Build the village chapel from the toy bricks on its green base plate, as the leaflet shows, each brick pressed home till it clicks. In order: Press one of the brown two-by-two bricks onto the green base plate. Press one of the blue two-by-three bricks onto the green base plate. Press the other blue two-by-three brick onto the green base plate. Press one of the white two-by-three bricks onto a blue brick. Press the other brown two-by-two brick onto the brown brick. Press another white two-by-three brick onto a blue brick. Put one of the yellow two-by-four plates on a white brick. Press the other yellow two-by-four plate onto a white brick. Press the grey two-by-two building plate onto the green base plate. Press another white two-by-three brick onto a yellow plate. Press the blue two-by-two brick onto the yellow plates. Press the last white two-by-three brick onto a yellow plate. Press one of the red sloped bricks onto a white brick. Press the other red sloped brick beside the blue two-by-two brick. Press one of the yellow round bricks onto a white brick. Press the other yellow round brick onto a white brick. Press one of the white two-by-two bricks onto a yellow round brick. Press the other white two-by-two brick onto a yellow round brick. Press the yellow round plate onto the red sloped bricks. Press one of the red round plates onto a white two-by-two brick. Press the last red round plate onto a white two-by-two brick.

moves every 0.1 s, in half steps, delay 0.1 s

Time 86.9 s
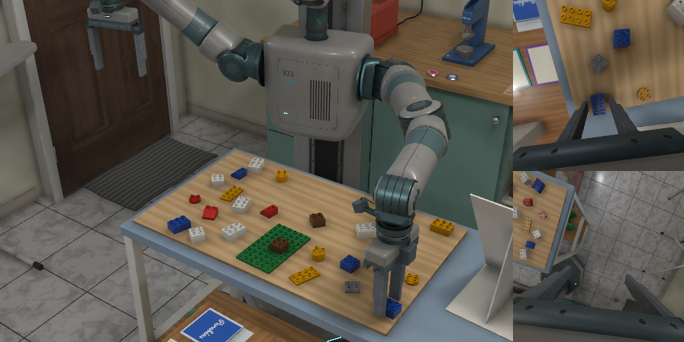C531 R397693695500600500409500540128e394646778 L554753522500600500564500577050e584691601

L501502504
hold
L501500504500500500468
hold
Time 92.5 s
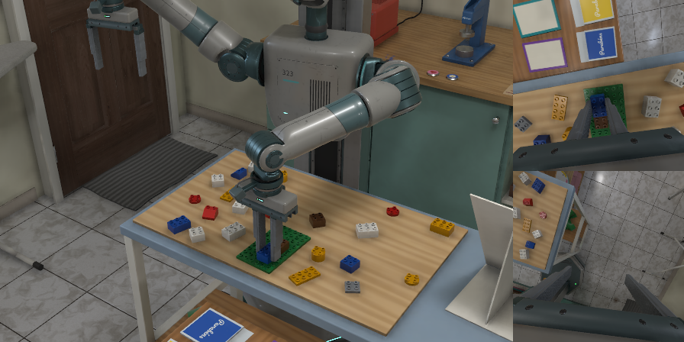C531 R397693695500600500409500540128e394645778 L494752565499600500422500562030e567673608

L500528502
hold
hold
L500512502
L500502502500500500520
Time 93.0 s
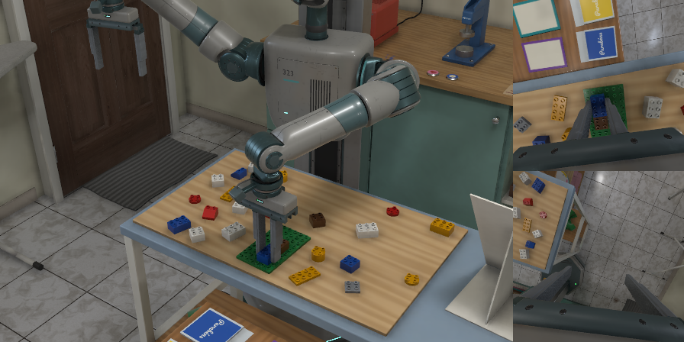C531 R397693695500600500409500540128e394645777 L494752565500600500422500562030e567673608

L500500502
hold
hold
L502494502
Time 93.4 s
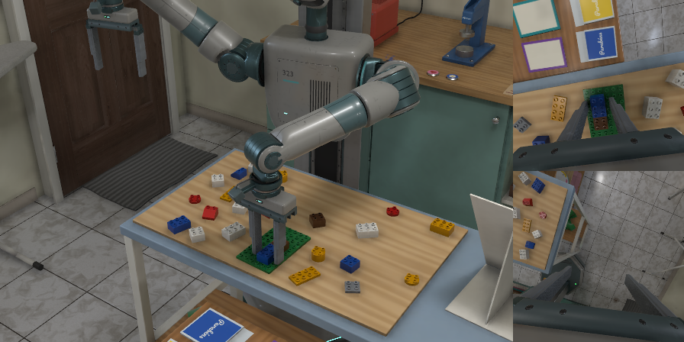C531 R397693695500600500409500540128e394646777 L494752565500600500422500562050e567672609

L502466502
L497438505500502500500
L465438525500506500500
L430460547500510500500
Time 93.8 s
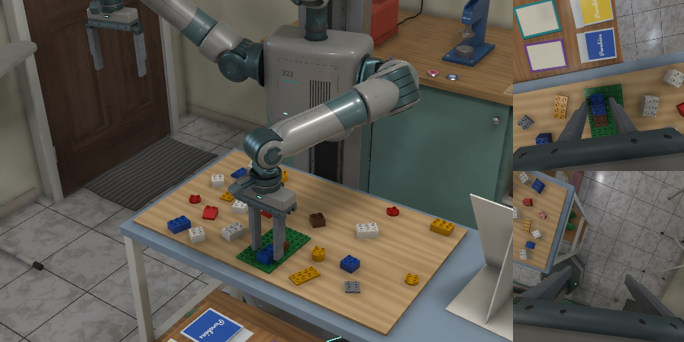C531 R397693695500600500409500540128e394646778 L494748565500600500422500563050e566670609

L402484565500514500500
L395494568500516500500
L395498568500516500500
L397500568500516500500
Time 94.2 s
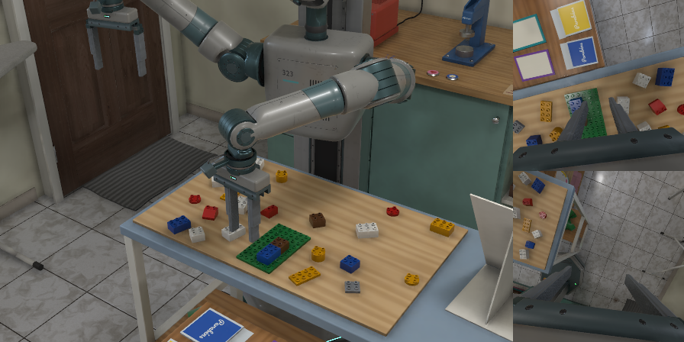C531 R397693695500600500409500540128e394646778 L478743574500600500427500568050e555669613

L397502568500516502500e403512539
L397504568500516502500e401516543
L397508568498516502500e400522545
L399512566498514500500
